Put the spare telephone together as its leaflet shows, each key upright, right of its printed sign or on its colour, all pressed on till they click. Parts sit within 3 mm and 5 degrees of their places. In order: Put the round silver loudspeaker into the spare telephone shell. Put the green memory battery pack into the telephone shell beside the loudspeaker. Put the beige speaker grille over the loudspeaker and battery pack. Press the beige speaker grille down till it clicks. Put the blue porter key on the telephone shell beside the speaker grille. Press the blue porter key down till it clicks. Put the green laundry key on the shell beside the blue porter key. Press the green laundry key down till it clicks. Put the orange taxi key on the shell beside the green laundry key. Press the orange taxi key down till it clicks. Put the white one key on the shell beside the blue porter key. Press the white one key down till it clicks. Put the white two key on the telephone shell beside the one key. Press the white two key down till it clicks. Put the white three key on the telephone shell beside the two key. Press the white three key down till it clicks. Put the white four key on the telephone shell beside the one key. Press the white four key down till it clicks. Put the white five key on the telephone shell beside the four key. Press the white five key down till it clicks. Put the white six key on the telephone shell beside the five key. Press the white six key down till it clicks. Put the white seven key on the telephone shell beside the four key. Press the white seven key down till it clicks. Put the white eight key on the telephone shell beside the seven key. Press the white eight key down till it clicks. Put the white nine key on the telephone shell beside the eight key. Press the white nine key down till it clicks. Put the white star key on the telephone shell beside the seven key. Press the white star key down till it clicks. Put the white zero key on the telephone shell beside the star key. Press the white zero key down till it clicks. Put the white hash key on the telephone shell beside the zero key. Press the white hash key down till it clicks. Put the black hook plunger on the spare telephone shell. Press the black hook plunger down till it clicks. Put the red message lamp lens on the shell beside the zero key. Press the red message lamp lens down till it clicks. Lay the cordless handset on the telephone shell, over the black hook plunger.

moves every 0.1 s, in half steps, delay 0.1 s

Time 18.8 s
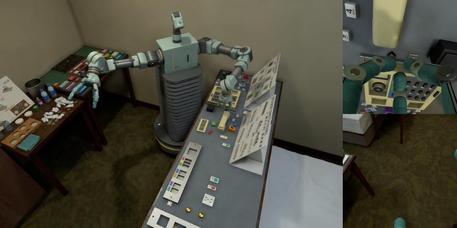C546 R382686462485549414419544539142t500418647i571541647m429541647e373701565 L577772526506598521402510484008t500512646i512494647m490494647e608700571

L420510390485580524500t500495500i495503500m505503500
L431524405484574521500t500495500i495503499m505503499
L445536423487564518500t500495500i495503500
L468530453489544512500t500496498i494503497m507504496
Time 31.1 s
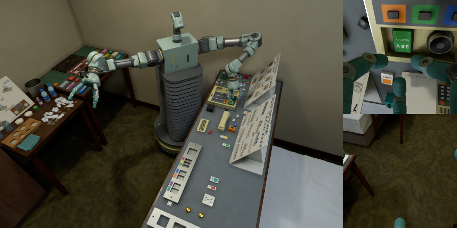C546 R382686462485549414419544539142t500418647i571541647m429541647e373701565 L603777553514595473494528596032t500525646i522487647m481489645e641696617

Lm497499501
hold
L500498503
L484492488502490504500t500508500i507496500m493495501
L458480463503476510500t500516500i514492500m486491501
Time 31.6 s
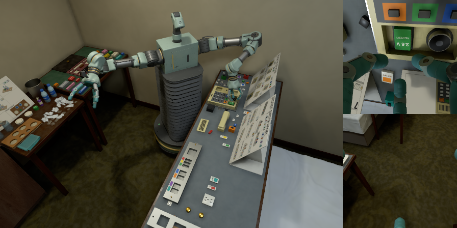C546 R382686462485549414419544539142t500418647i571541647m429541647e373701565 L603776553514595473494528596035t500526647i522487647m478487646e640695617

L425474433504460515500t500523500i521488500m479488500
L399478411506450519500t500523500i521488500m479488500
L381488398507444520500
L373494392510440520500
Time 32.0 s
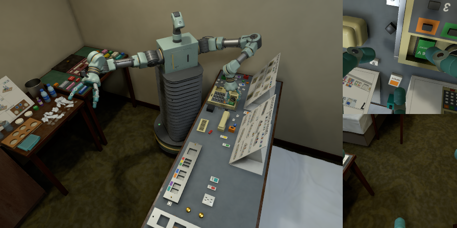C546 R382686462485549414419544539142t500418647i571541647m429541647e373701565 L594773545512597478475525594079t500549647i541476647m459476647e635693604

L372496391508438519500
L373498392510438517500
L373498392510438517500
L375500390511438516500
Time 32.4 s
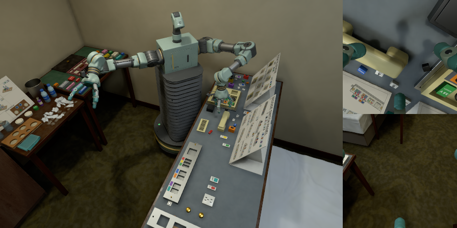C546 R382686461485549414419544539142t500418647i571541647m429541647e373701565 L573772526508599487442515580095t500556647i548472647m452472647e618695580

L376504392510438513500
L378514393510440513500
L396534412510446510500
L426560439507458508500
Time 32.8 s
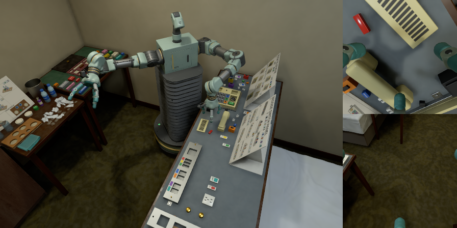C546 R382686461485549414419544539142t500418647i571541647m429541647e373701565 L550774506502600497415504552096t500556647i548472647m452472647e590703560

L460564467504472505500
L487546488
L500520497
hold
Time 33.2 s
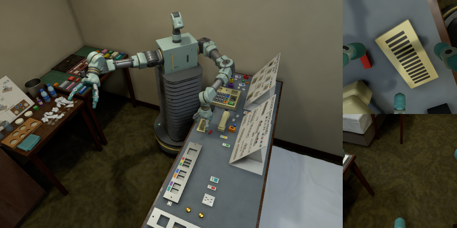C546 R382686461485549414419544539142t500418647i571541647m429541647e373701565 L542783500500600501407499538096t500556647i548472647m452472647e583710557

hold
hold
L502514501
L503530500
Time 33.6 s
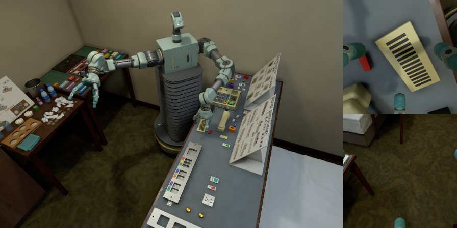C546 R382686462485549414419544539142t500418647i571541647m429541647e373701565 L542784500500600500407500538096t500556647i548472647m452472647e583710556

L504538501
L503534502
L503522502
L500512503
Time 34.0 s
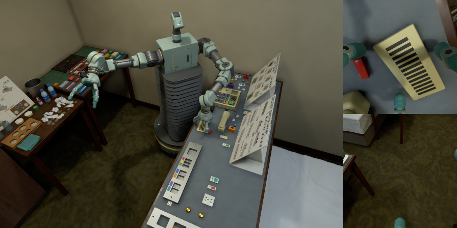C546 R382686461485549414419544539142t500418647i571541647m429541647e373701565 L543789499500600500407500538096t500556647i548472647m452472647e582714556

L500506503
hold
hold
hold
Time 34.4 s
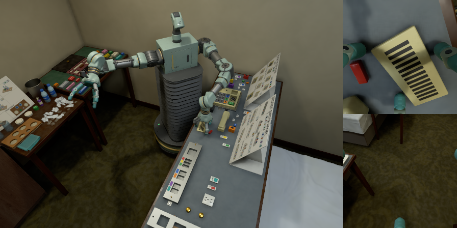C546 R382686462485549414419544539142t500418647i571541647m429541647e373701565 L542791499500600500407500538096t500556647i548472647m452472647e582715556

Lt500491500i494504500m506504500
Lt500488500i490506500m510506500
Lt500489500
Lt500489500i490506500m510506500
Lt500500499i499501499m501500499
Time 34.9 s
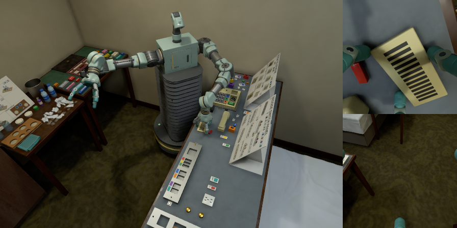C546 R382686462485549414419544539142t500418647i571541647m429541647e373701565 L543791499500600500407500538080t500547647i542475647m458476647e582715556

Lt500496499i495504499m504503499
Lt500493498i491507498m508505498
Lt500490498i489508498m510507498
Lt500490498m508506499
Lt500488498i489509498m507506499
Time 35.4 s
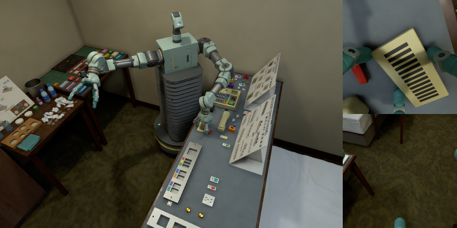C546 R382686461485549414419544539142t500418647i571541647m429541647e373701565 L542791499500600500407500538072t500546646i537476646m464477646e582715556

Li494509499m505507499
Li496509499m504508499
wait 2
L500484503
L500468503i497509499m503509499
L502436504
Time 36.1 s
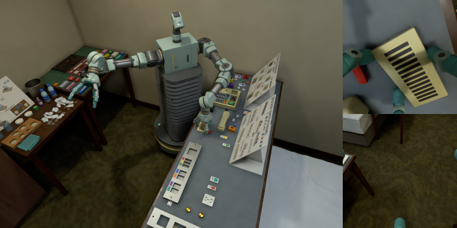C546 R382686461485549414419544539142t500418647i571541647m429541647e373701565 L542790499500600500407500538071t500546646i536477646m465477646e582714556

L508410509
L535404534i497510499m502509499
L567416563
L598444589501502498500
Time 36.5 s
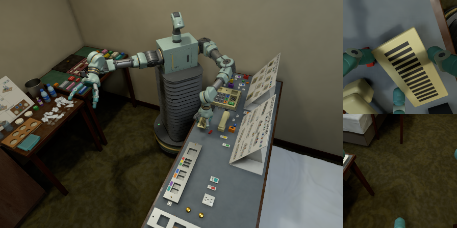C546 R382686461485549414419544539142t500418647i571541647m429541647e373701565 L545777502500600500408500538071t500547646i536478646m464478646e589704559

L613468603
L618486609
L619494612502502501500
L619496612
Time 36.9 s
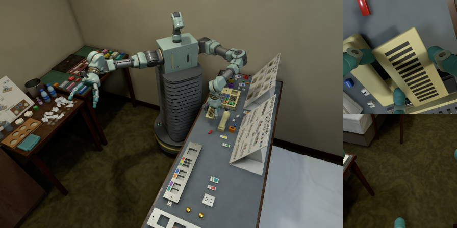C546 R382686462485549414419544539142t500418647i571541647m429541647e373701565 L563772518500600500408501539071t500547646i536478646m464478646e611699573

L620498610502504501500
L620498610
L620500610
L618504609501502498500
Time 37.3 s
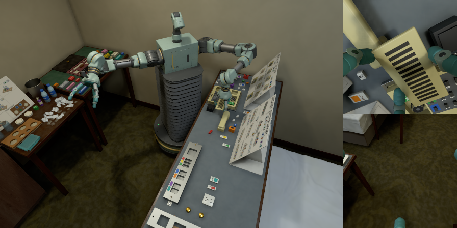C546 R382686462485549414419544539142t500418647i571541647m429541647e373701565 L580772533500600500409500540071t500547646i536478646m464478646e625698587

L612514604
L594530588501504498500
L571542569
L541536541
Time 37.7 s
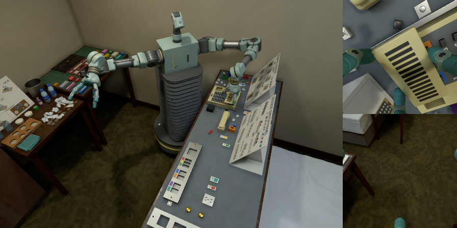C546 R382686462485549414419544539142t500418647i571541647m429541647e373701565 L600775551500600500409500542071t500547646i536478646m464478646e639700610

hold
L507506508500500500500
hold
hold
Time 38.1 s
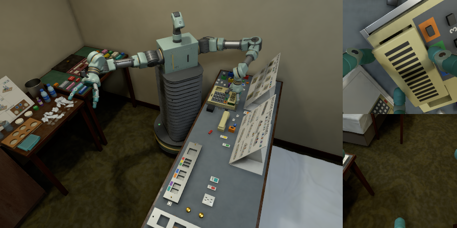C546 R382686461485549414419544539142t500418647i571541647m429541647e373701565 L604779555500600500409500542071t500547646i536478646m464478646e640702613

hold
L499508502
L499518502
L499522502500502500500
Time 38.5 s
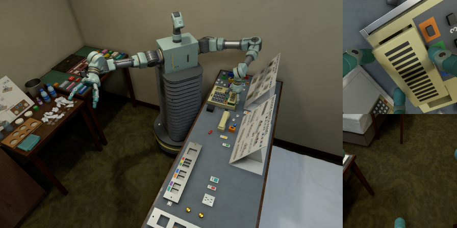C546 R382686462485549414419544539142t500418647i571541647m429541647e373701565 L604780555500600500409500542071t500547646i536478646m464478646e640703612

L499520502
L500514503
L500510503
L502506501
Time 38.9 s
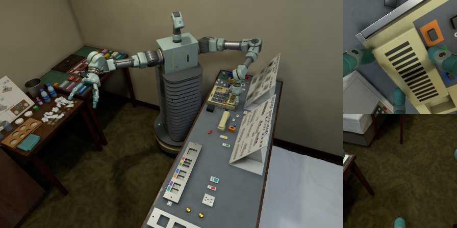C546 R382686462485549414419544539142t500418647i571541647m429541647e373701565 L603783555500600500410500543071t500547646i536478646m464478646e640704612

hold
hold
Li498509499m501508499
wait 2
Lt500494500i499504500m501504500
L500498503t500499500i500500501m501500500
Lt500501500i501499500m499499500
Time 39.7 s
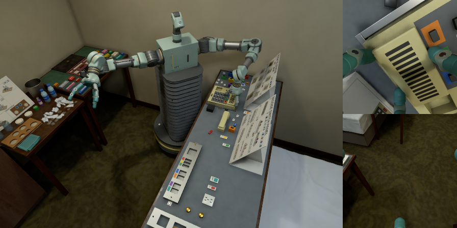C546 R382686462485549414419544539142t500418647i571541647m429541647e373701565 L603784555500600500410500543073t500549647i536478646m464478646e640705611

Lt500502500i503499500m497499500
Lt500503500i504498500m496498500
Lt500506500i510496500m491495500
Li511495500m492496500
Lt500501500i511495501
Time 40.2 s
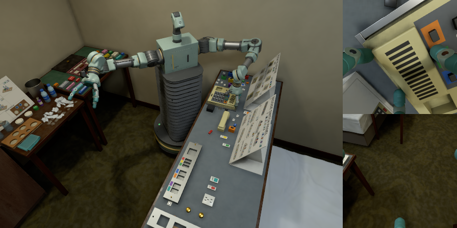C546 R382686462485549414419544539142t500418647i571541647m429541647e373701565 L603784555500600500410500543084t500554647i541475646m458475646e640705611

Li508497501
Li505498500m499500501
L502492501i500501500
L502478501i497502500
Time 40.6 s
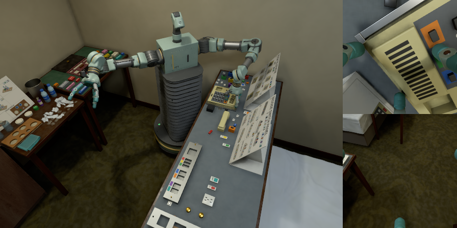C546 R382686462485549414419544539142t500418647i571541647m429541647e373701565 L603784555500600500410500543094t500554647i550471647m454473646e640705611

L500474503i496502500
hold
hold
L500496503
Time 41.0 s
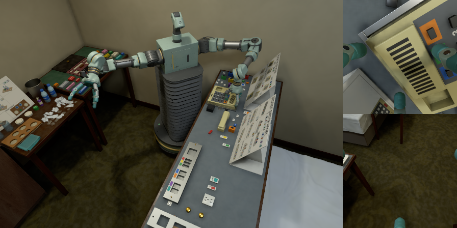C546 R382686462485549414419544539142t500418647i571541647m429541647e373701565 L603781555500600500410500543091t500553647i547473647m454473647e640703612

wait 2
L504498508t500493500i493504500m507504500
L504498515t500489500i490506500m510506500
L504496521t500489500i490506500m510506500
L505496524t500488500i489506500m510506500
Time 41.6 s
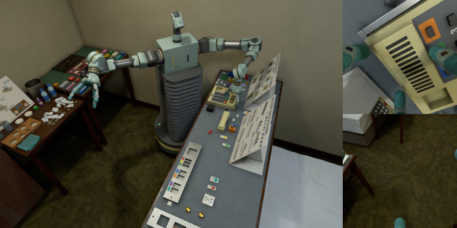C546 R382686462485549414419544539142t500418647i571541647m429541647e373701565 L604780555500600500410500543079t500547647i542476647m459476647e640703613

L506498522t500488500i489506500m511506500
L504498521t500489500i490506500m510506500
L504498515t500496499i495503499m506503499
Lt500497500i498501500m503502500
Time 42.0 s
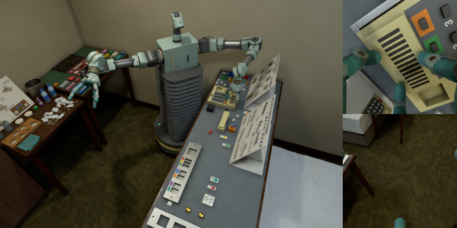C546 R382686462485549414419544539142t500418647i571541647m429541647e373701565 L604780559500600500410500543048t500532647i528484647m472484647e642703616

Lt500497499i497501499m503502499
Lt500493498i493504498m507504497
Lt500500501i499501500m500501500
Lt500502501m498499501
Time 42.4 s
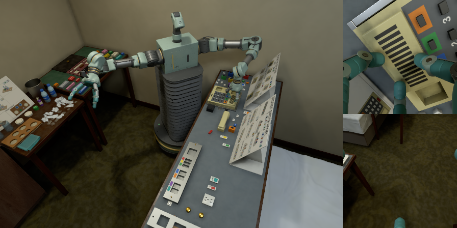C546 R382686462485549414419544539142t500418647i571541647m429541647e373701565 L604780560500600500410500543037t500527645i524486645m477487645e642703617

hold
hold
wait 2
L500502503
L500510503
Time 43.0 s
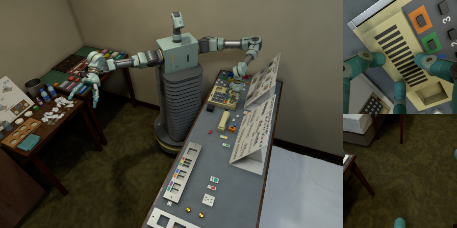C546 R382686462485549414419544539142t500418647i571541647m429541647e373701565 L604780560500600500410500543043t500530647i526485646m474485647e642703616

L500518503
L500524503
L500530503
L502538501
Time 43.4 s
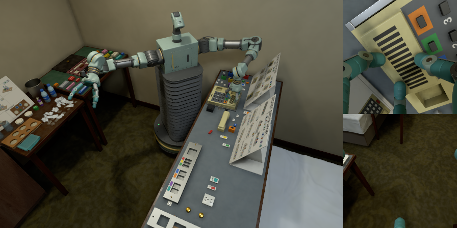C546 R382686462485549414419544539142t500418647i571541647m429541647e373701565 L604782560500600500410500543043t500530646i526485646m474485646e642704616

L503538502
L503534502
L503516502t500497500i496503500m504503500
L503492502t500494499i492505498m509505498
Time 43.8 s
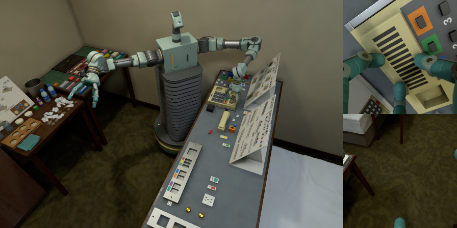C546 R382686462485549414419544539142t500418647i571541647m429541647e374701564 L604782560500600500410500543044t500529646i526485645m474484646e642704616

L503472502i491506498m509506498
L502456504t500494498m509505497
L499454504t500505501i506497502m494497502
L498470506t500507502
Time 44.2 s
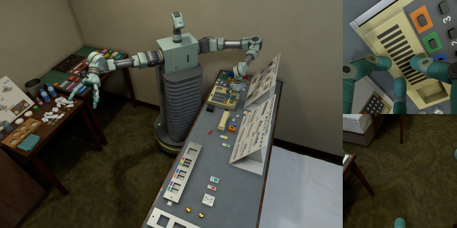C546 R382686461485549414419544539142t500418647i571541647m429541647e373701565 L605777559500600500410500543028t500524644i519489644m481489644e642702617

Lt500506502
Lm497498501
hold
hold
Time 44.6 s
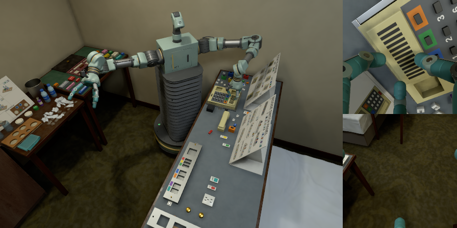C546 R382686462485549414419544539142t500418647i571541647m429541647e373701565 L604776560500600500410500543043t500530646i525486646m474485646e642701617

hold
L502498501
hold
hold
hold
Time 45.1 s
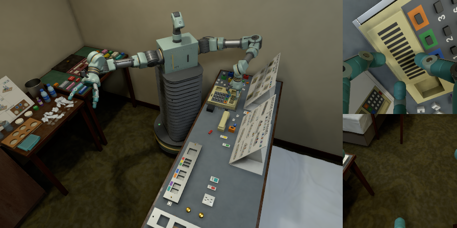C546 R382686462485549414419544539142t500418647i571541647m429541647e373701565 L604776559500600500410500543043t500530646i526485646m474485646e642701617

B500499501
B502495507
B505489518
B508482530
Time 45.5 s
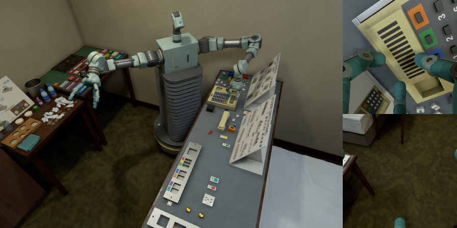C546 R384685460486549414418544537142t500418647i571541647m429541647e373701563 L605776560500600500409500542043t500530646i526485646m474485646e641701618

B511476541
B515470551
L497498500 B518465560
B520461568
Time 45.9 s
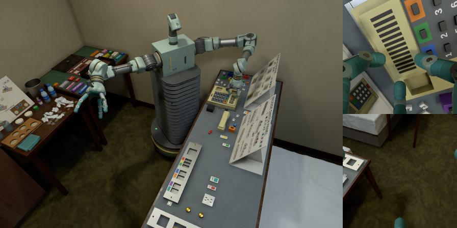C546 R403686433500549413413544525142t500418647i571541647m429541647e376701532 L605776566500600500404500527043t500530646i526485646m474485646e632701629

R499498502 B521458574
B523456578
B524454580
B524454580
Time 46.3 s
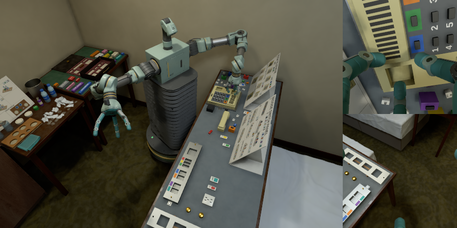C546 R432686404517549414410544507142t500418647i571541647m429541647e385701502 L604776574500600500400500508043t500530646i526485646m474485646e621701640

B523455578
B522457575
B521459571
B519463564
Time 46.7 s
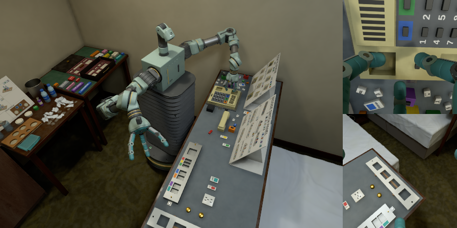C546 R472686377536549421411544487142t500418647i571541647m429541647e405701462 L602776583500600500401500485043t500530646i526485646m474485646e603701651

B516468556
B513473546
B510479536
B506486524
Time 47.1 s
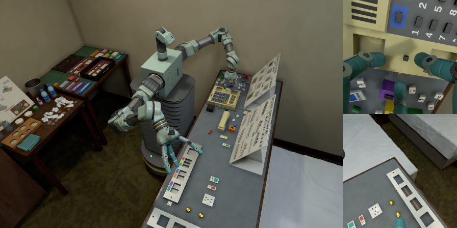C546 R503686365548549427414544473142t500418647i571541647m429541647e425701437 L599776588500600500405500470043t500530646i526485646m474485646e588701656

B503493513
hold
hold
hold
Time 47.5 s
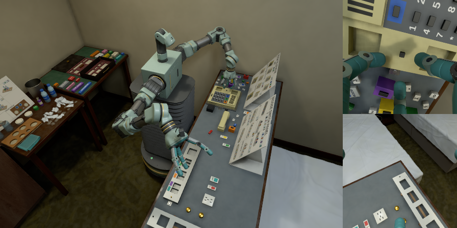C546 R510686364550549429415544470142t500418647i571541647m429541647e431701430 L598776590500600500406500467043t500530646i526485646m474485646e583701657

hold
L499496494
L498486466500506500500t500495500i496502500m504502500
L498476433500512500500
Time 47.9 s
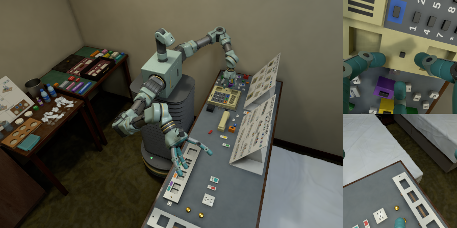C546 R510686364550549429415544470142t500418647i571541647m429541647e431701430 L598776589500600500405500467042t500529646i525486646m475485646e584701656

L498474393500520500500m504502500
L497482368500522500500t500495500i496502500m504502500
L496490352500524500500i496502500m504502500
R498496503 L497494348498524499500t500497499i496502499m504502499
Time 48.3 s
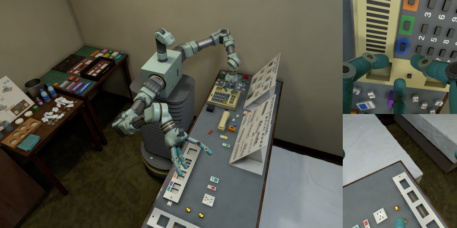C546 R510686364550549429415544470142t500418647i571541647m429541647e431701430 L598773569500600501402500478030t500522646i520488646m480488647e591698637

L496496346498526499500t500499500i498501500m502501500
L496498349497526500500t500498499i497502499m503502499
L496498349497526500500t500501501i501500501m499500501
L494498348497524500500t500498500i497502499m504502499
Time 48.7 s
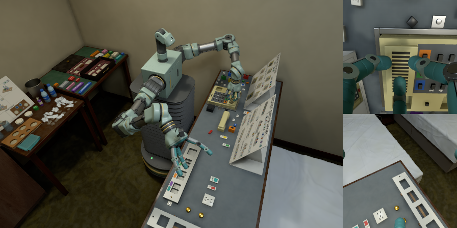C546 R510686364550549429415544470142t500418647i571541647m429541647e431701430 L598772544500600501400500493025t500521646i518490646m482490646e594698612

L496498346498524499500t500501501i501499501m499500501
L494504348498524499500
L496514352498524499500
L497528365498524499500i501500500m499499500
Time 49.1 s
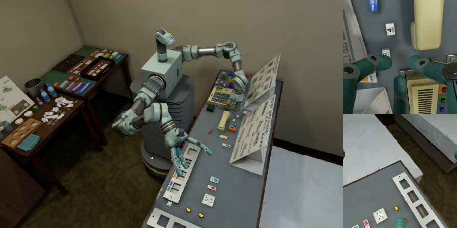C546 R510686364550549429415544470142t500418647i571541647m429541647e431701430 L598773521500600501400500505025t500521647i518489647m482490647e591699593

L497550400498520499500
L497564440498514499500
L499554474
hold
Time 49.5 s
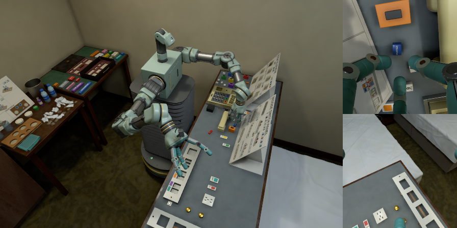C546 R510686364550549429415544470142t500418647i571541647m429541647e431701430 L597782504500600501401499516026t500522647i519490646m482489647e585708572

hold
hold
hold
hold
